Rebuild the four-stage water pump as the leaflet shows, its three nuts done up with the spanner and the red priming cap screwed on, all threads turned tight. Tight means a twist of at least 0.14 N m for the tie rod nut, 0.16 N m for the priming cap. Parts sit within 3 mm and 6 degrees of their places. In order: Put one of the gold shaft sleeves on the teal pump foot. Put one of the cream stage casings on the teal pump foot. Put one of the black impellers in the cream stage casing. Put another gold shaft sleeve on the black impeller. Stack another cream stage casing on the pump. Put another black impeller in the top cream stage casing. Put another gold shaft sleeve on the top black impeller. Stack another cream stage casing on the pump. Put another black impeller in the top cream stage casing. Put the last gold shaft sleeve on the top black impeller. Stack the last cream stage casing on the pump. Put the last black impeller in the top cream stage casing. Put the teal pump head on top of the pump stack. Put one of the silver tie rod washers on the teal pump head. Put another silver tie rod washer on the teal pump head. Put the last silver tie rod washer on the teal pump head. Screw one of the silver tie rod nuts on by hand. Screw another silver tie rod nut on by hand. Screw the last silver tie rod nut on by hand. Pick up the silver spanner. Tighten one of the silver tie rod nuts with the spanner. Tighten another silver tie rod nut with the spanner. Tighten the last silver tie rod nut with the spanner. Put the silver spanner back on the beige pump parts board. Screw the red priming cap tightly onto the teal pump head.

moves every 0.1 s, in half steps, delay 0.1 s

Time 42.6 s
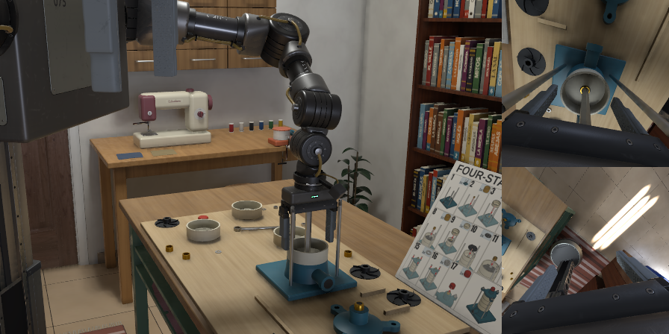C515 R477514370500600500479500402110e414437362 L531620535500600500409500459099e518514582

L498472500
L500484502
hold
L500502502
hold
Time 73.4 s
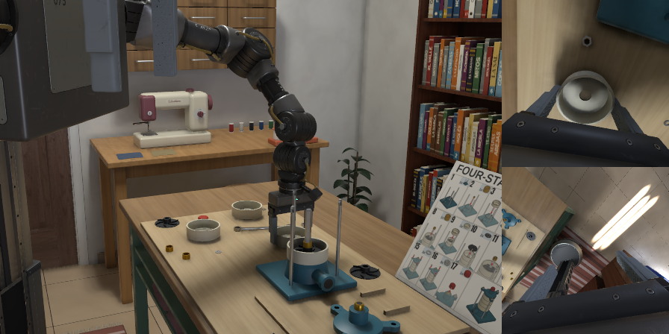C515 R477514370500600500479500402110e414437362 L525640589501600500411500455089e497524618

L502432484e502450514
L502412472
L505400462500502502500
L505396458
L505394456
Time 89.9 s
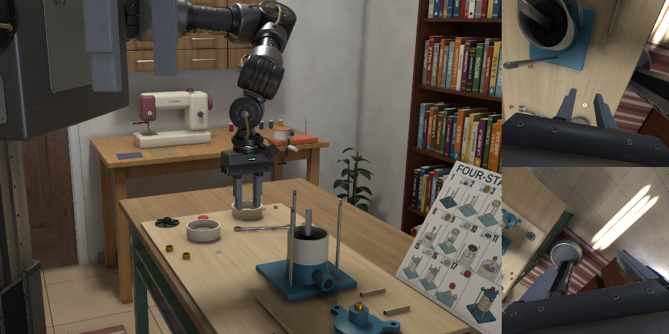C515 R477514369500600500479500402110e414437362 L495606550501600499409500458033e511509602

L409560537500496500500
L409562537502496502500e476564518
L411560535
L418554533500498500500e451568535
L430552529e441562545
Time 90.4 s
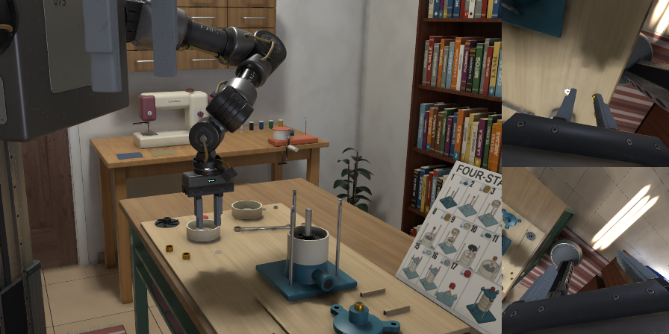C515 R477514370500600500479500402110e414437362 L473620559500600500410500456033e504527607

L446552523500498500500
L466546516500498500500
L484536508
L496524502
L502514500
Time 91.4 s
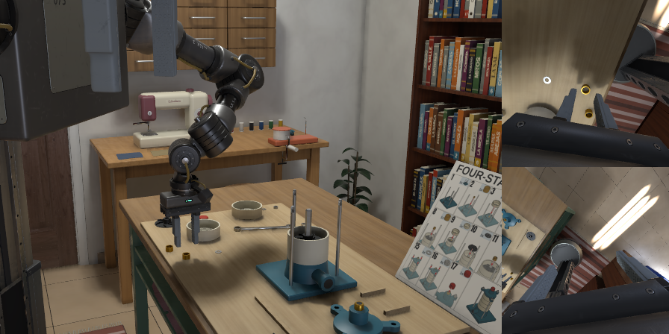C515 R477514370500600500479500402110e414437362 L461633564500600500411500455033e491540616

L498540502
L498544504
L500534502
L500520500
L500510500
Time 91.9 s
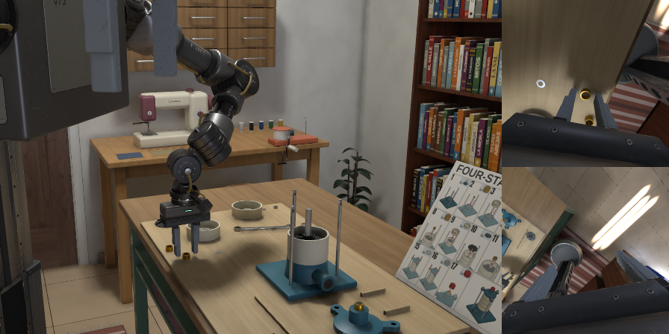C515 R477514370500600500479500402110e414437362 L461640564500600500411500455033e488544617

hold
hold
hold
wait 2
L498504500
hold
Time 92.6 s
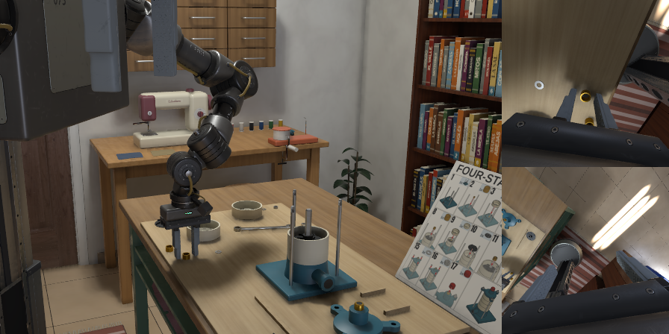C515 R477514370500600500479500402110e414437362 L460641564500600500411500455033e487544617

hold
L500502502
hold
hold
L500504500500500500483
hold
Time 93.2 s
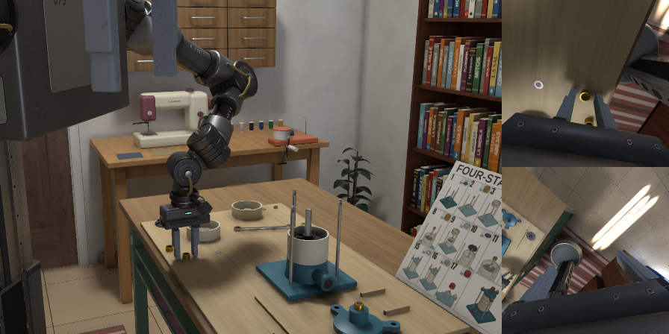C515 R477514370500600500479500402110e414437362 L460641564500600500411500455033e487544617

hold
hold
hold
L500502502500500500497
L502492500
L506474498
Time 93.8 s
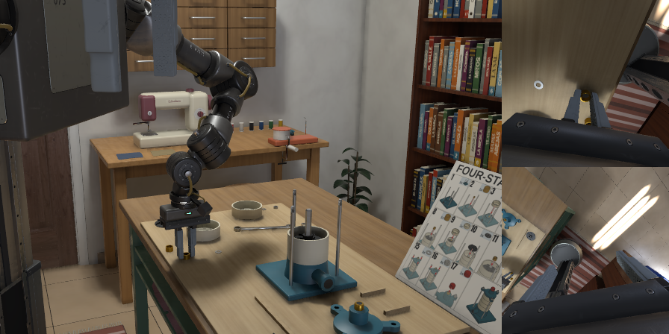C515 R477514370500600500479500402110e414437362 L460641564500600500411500455018e487544617

L518460492
L534458486
L554458479
L572452471500502500500e561444463
L584446467e563434459
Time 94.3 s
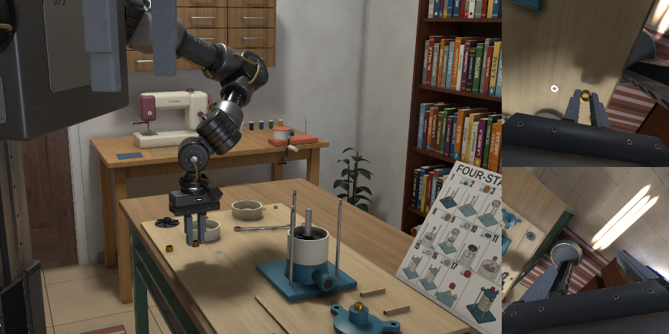C515 R477514370500600500479500402110e414437362 L470629560500600500411500455018e497536612

L589444465
L589446465502502500500
L593444463
L591444463500502500500
L589442463500502500500
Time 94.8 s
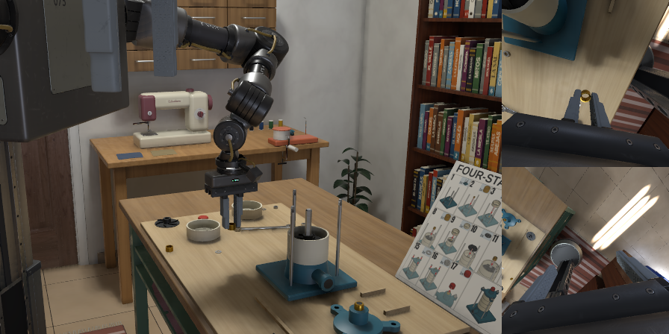C515 R477514369500600500479500402110e414437362 L491616552500600500410500456018e506523605

L591442463e528430472
L591444463500502500500
L591444463
L589444465500502500500
Re500496504 L583446465500502500500e518440466
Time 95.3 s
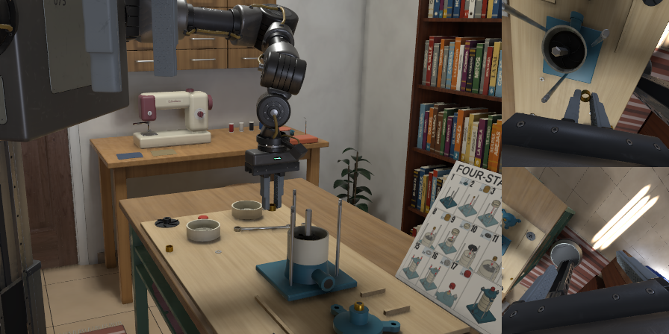C515 R477514369500600500479500402110e414437362 L513601542500600500409500458018e513509598

L576450469e517434458
L562470475e514448466
L550496481500502498500
L532518488
L514528494
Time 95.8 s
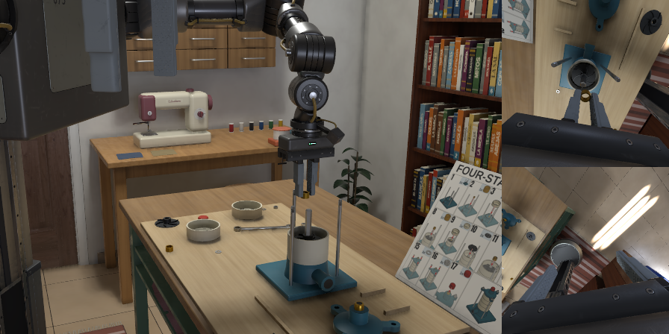C515 R477514369500600500479500402110e414437362 L529593536500600500409500459018e516498589

L504522500
L500514500
hold
hold
hold
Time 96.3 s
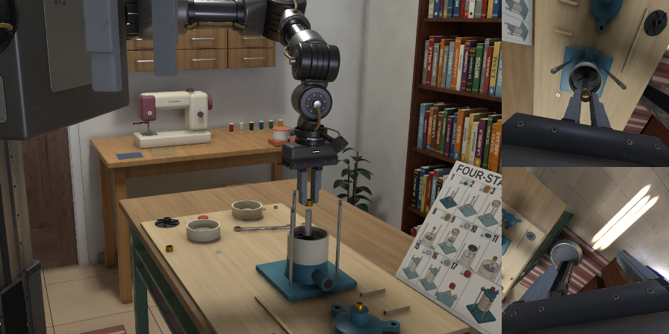C515 R477514370500600500479500402110e414437362 L530597535501600500409500459018e517501588

hold
hold
hold
L502500502
hold
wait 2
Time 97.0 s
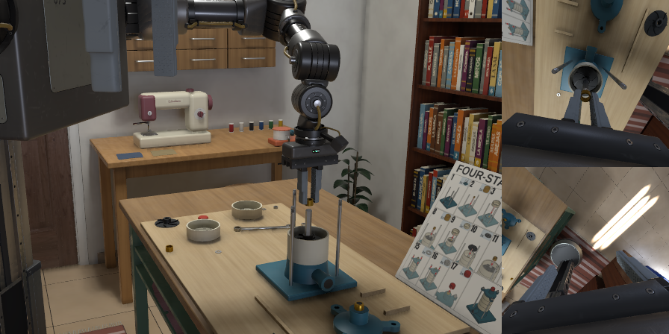C515 R477514370500600500479500402110e414437362 L531596535501600500409501459018e517501588

L500512498
L500520498500500502500
L500524500
L500526500
L500538500
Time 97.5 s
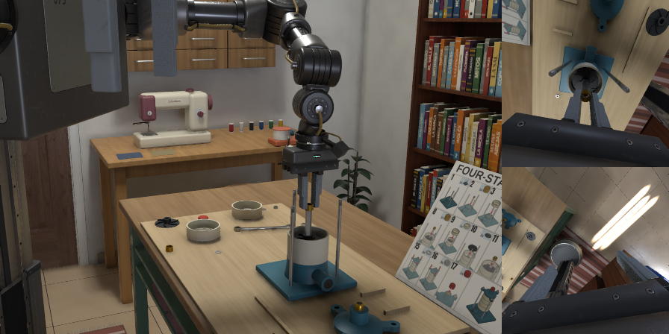C515 R477514370500600500479500402110e414437362 L531600535500600500409500459018e517503587

L500550500
L500556500
L500554500
L500542500
L500526500
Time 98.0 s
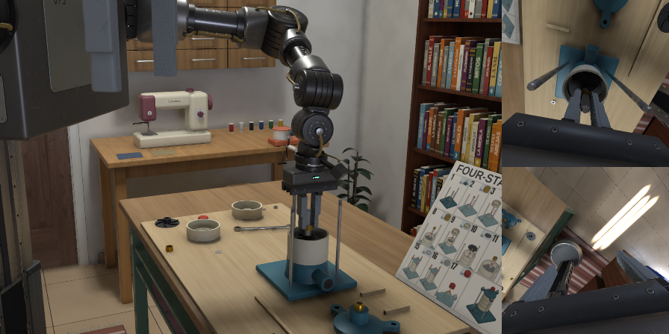C515 R477514370500600500479500402110e414437362 L531612535500600500409500459018e517512585

L500512500
hold
L500502500
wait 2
L500502500500500500540
L500502500500500500540
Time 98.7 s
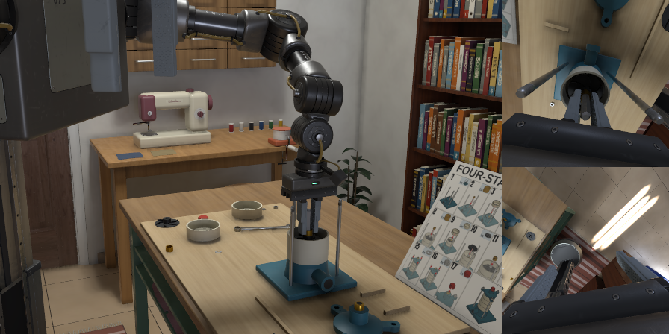C515 R477514370500600500479500402110e414437362 L531613535500600500409500459018e517513585

L500502500500500500540
L500502500500500500540
L500502500500500500540
L500504500500500500540
L500504500500500500529
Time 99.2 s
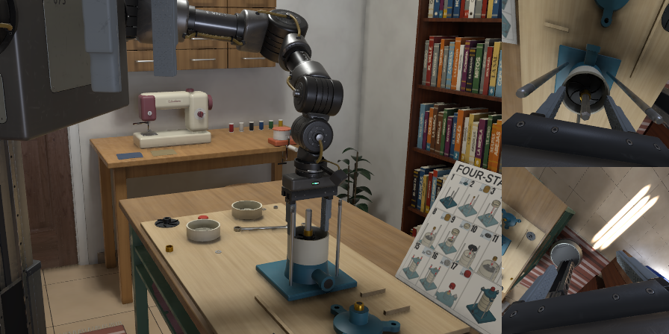C515 R477514370500600500479500402110e414437362 L531613535500600500409500459086e517513585

hold
hold
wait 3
L500490500
L500468500
L498442502
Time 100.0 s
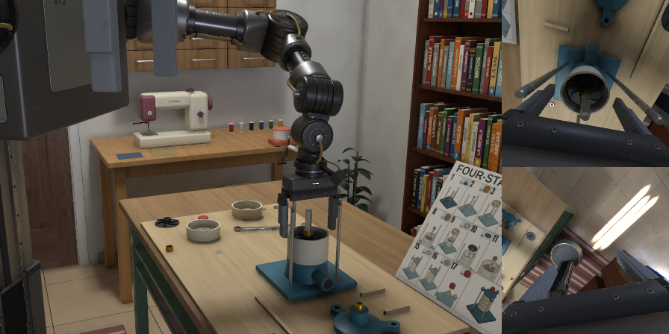C515 R477514370500600500479500402110e414437362 L531613535500600500409500459108e517512585

L494422506
L482422520
L461440539e483446552
L443474559500498500500
L431506569
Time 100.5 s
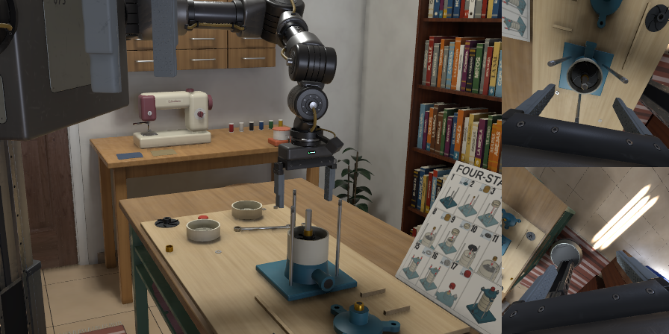C515 R477514369500600500479500402110e414437362 L527596539500600500409500459108e516501592

L427530575
L425540579500498502500
L423542579
L421544579
L423542579500498500500
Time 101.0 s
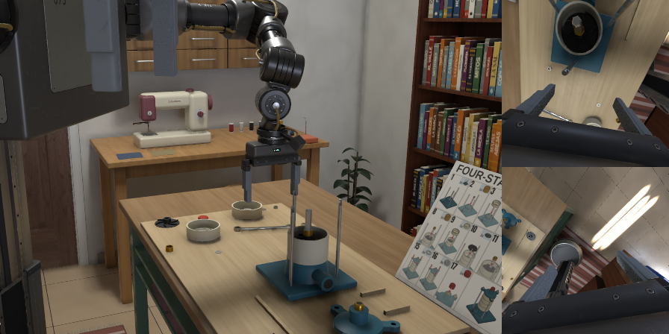C515 R477514370500600500479500402110e414437362 L507603559500600500409500458108e503507615

L421542579e433518575
L421542581500498500500e425514575
L423542579e419510575
L423542579500498500500
L421542579
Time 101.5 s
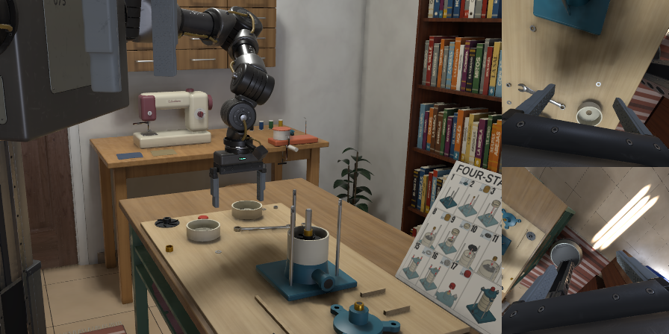C515 R477514370500600500479500402110e414437362 L490612577500600500410500456108e488511630

L423542577500498500500
L427540575500498500500
L439538561
L455538547
L472538530
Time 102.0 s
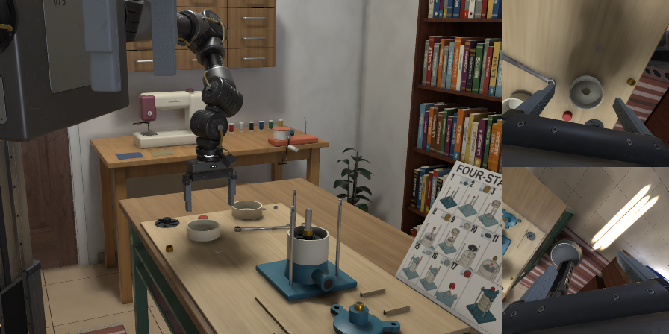C515 R477514370501600500479500402110e414437362 L471621596500600500411500455108e465513644

L488534514
L496526504e494508502
Le490504504
hold
hold
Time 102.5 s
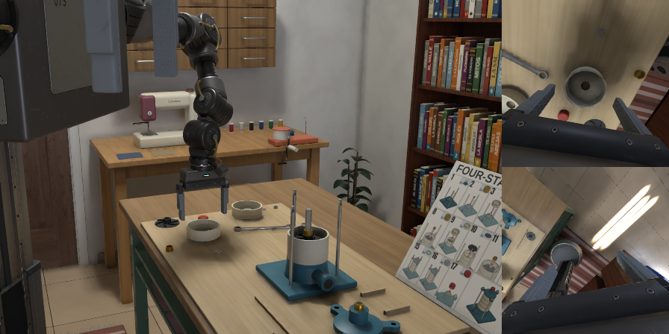C515 R477514369500600500479500402110e414437362 L468628600500600500411500455108e462515645

hold
hold
hold
hold
L500504498
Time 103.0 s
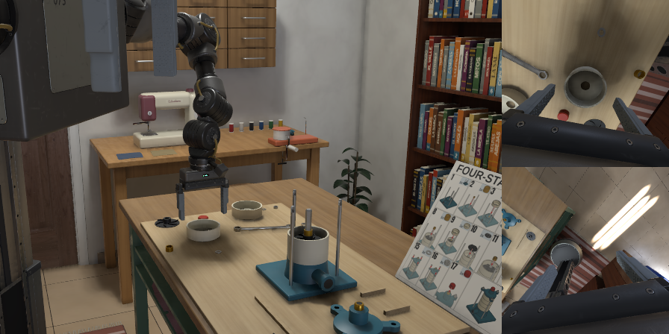C515 R477514370500600500479500402110e414437362 L468628600500600500411500455108e462515645

hold
hold
hold
L500518502
L498536502
L498552502
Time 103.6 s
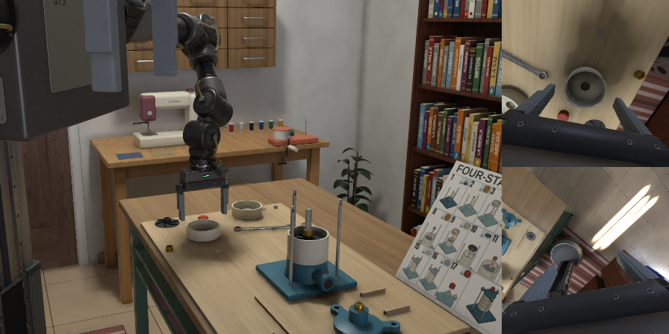C515 R477514370500600500479500402110e414437362 L468629600500600500411500455108e463515645

L498554502
L500544502
L500528500
L500514500
hold
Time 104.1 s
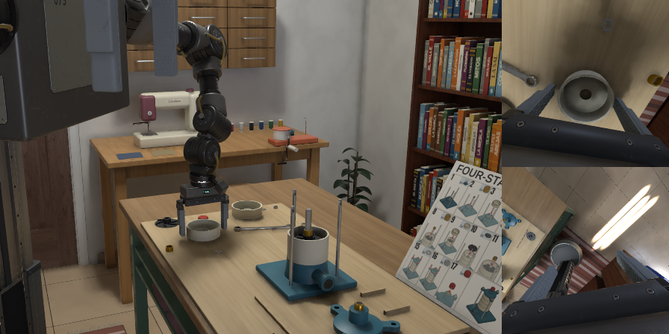C515 R477514370500600500479500402110e414437362 L468639600500600500411500455108e467522642

hold
hold
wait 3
L498502502500498500500
hold
hold
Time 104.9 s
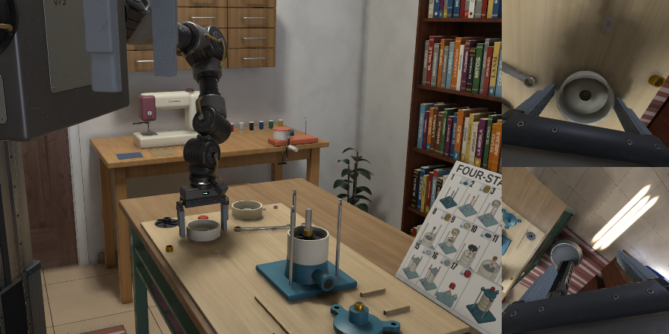C515 R477514370500600500479500402110e414437362 L467640600500600500411500455108e467522642

hold
L500502500500500500478
hold
hold
hold
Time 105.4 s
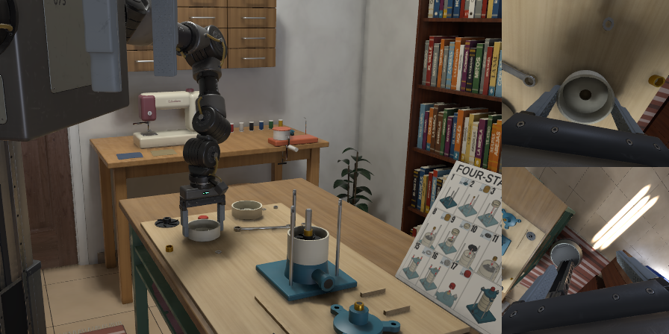C515 R477514370500600500479500402110e414437362 L467640600500600500411500454089e467522642

hold
L500502500500500500496
L502492498
L504472496
L514454486
L526446472500502500500
L543440455
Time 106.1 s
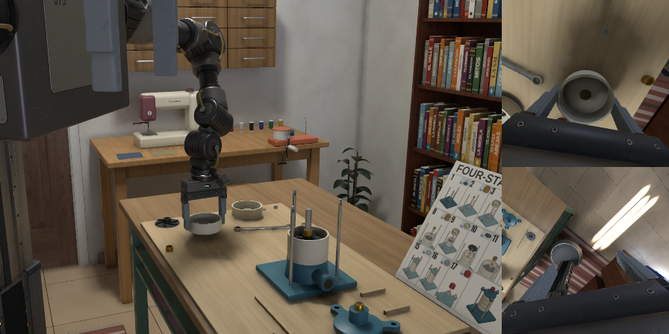C515 R477514370500600500479500402110e414437362 L469633598500600500411500455089e465519643

L553436445
L563430437
L565428435502502502500
L567426435
L565426435502502500500
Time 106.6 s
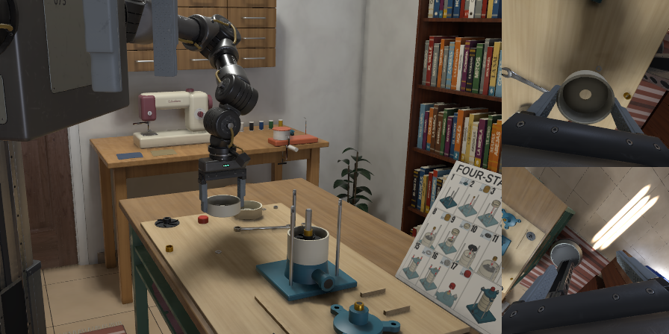C515 R477514370500600500479500402110e414437362 L485614582500600500410500456089e479515636

L563426435
L563426435500502500500
L567428433e575436437
L567434431e577418427
L573442427502502500500e573422419
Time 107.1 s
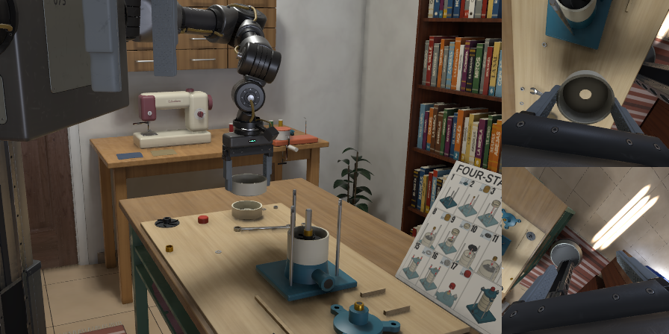C515 R477514370500600500479500402110e414437362 L499597567500600500410500457089e494508625

L575456423e561450423
L579472419500502500500e553468423
L581488417e551476415
L579496421
L573500425498502498500
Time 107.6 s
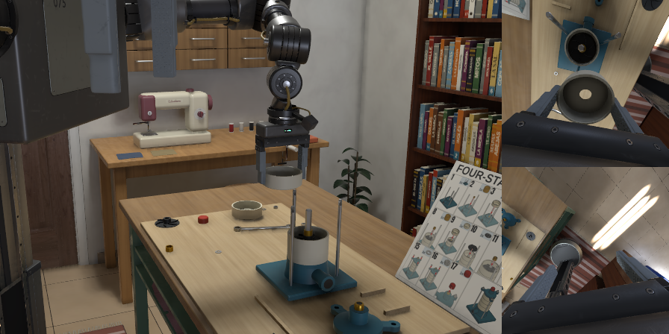C515 R477514370500600500479500402110e414438362 L519588548500600501409500458089e510497604

L559514437
L543528453
L526538472
L512538490
L504526498
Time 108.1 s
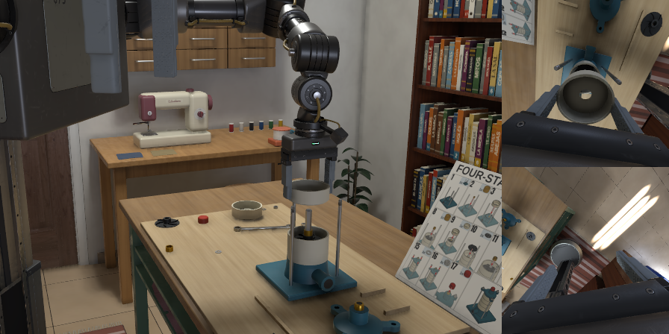C515 R477514369500600500479500402110e414437362 L530593535500600500409500459089e517499589

L500514502500500500500
hold
hold
L498510500
L500518502
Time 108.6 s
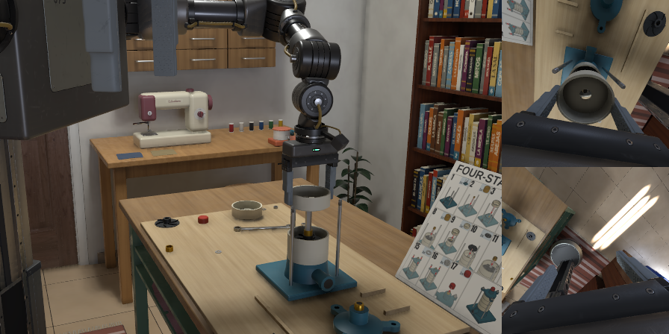C515 R477514369500600500479500402110e414437362 L531596535500600500409500459089e517501588

L500524502
L500526500
L500538500
L500550500
L500556500
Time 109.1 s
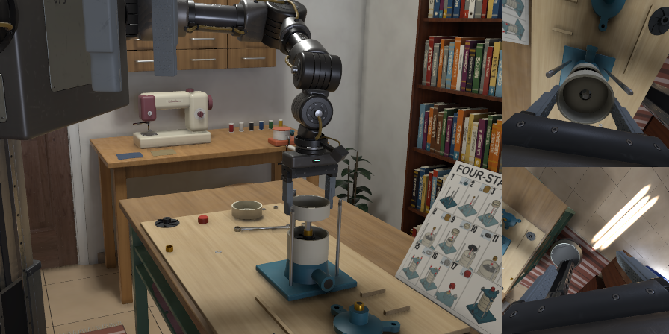C515 R477514370500600500479500402110e414437362 L531604536500600500409500459089e517507587

L500552498
L500540500
L500526500
L500512500
hold
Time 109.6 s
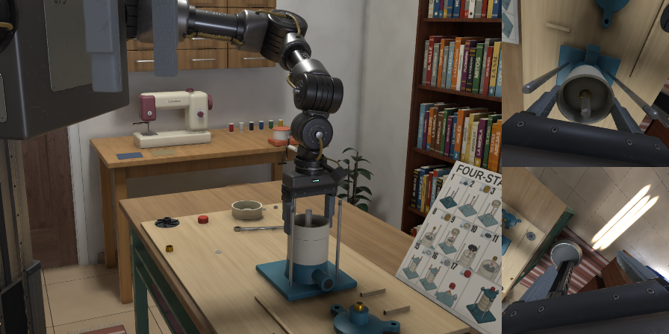C515 R477514370500600500479500402110e414437362 L531612535500600500409500459089e517513585

hold
hold
hold
L500504502500500500511
hold
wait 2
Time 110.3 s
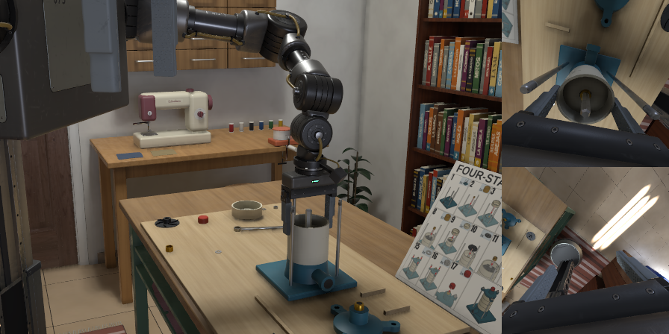C515 R477514369500600500479500402110e414437362 L531612535500600500409500459098e517513586

L500502500
hold
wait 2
L500488500
L500464500
L500448500
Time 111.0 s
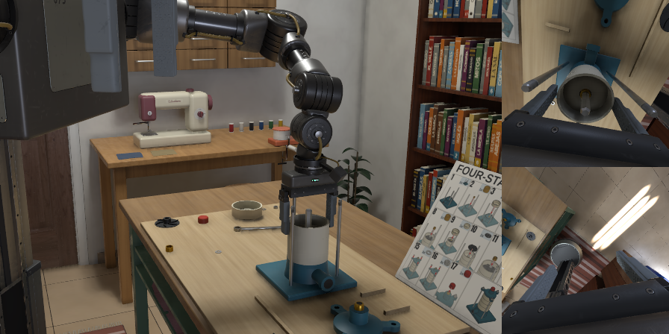C515 R477514369500600500479500402110e414437362 L531611535500600500409500459100e517513586

L500450500
L500466500e502464504
L500484500
hold
hold
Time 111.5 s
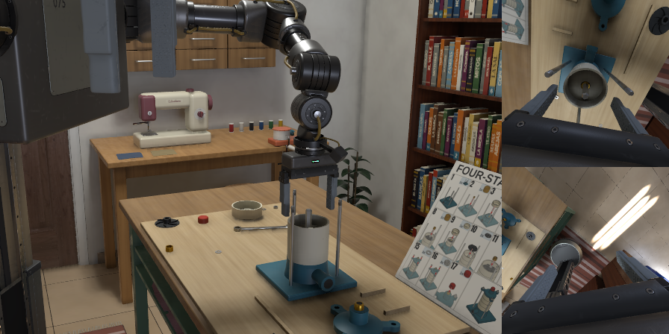C515 R477514369500600500479500402110e414438362 L530602536500600500409500459100e517505587

hold
L498480498500500500460
L498458492500498500460
L492446476500488500460
L487452458500476500460
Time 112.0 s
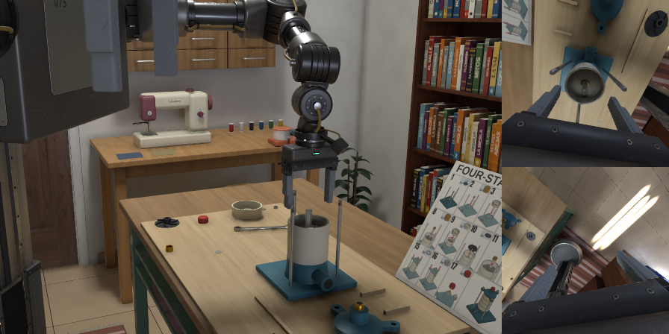C515 R477514370500600500479500402110e414438362 L530595534500600500410500456073e517501587

L481470442500468500463e513472454
L479488430500462500500e515472432
L479504428500460502500e515480428
L479512428500458502500e513500432
L479518432500458500500e509514434
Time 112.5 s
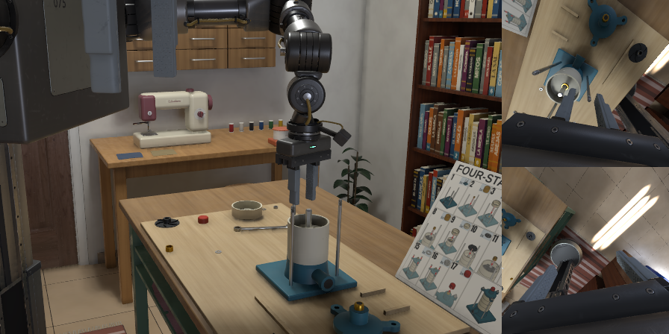C515 R477514369500600500479500402110e414438362 L526591519500600500426500432036e520497575

L477528436500458500500e507520436
L481534438500460500500e505528438
L481540438500460500500e501532442
L481548440500458500500e499538442
L483548442500458498500
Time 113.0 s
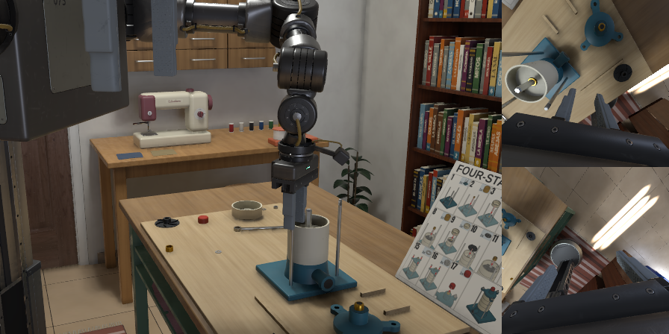C515 R477514370501600500479500402110e414437362 L520599501500600500458500409036e522506556

L483554444500460500500
L483552442498460500500
L483552444498460500500
L483552444500458498500
L483552444500458498500
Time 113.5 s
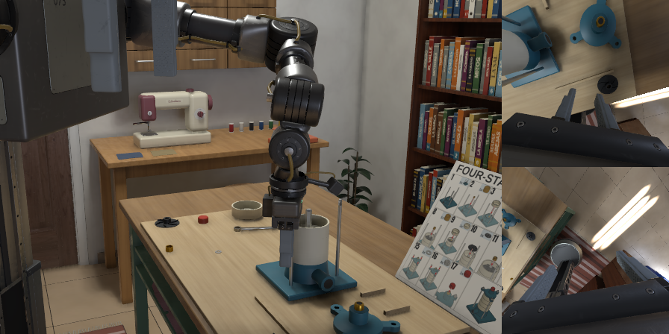C515 R477514370500600500479500402110e414437362 L516611489499600500489500401036e520516545

L483552442500458500500
L483550442500460500500
L483552444500460500500
L485554452500464498500
L489554464498470498500
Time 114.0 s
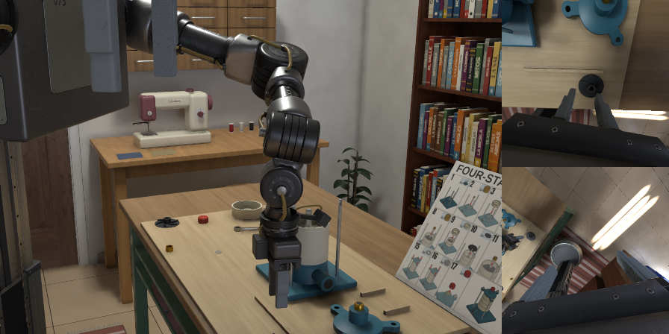C515 R477514369500600500479500402110e414437362 L511625473500600501527501404036e512530527

L492546478498480498500
L496536492500490500500
L500520498500496500500
hold
hold
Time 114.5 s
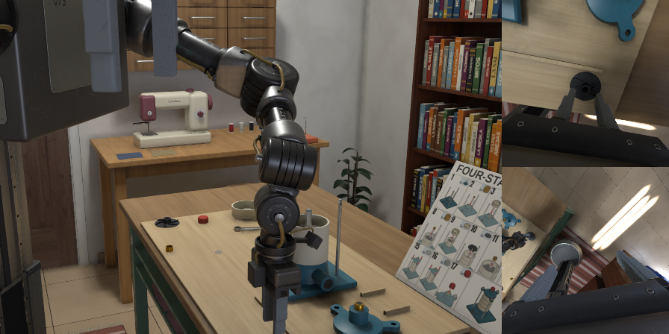C515 R477514369500600500479500402110e414437362 L510632470500600500537500407036e508536523

hold
L500522500500502500500
L500542502500504500500
L498548502
L500536502
L500522500
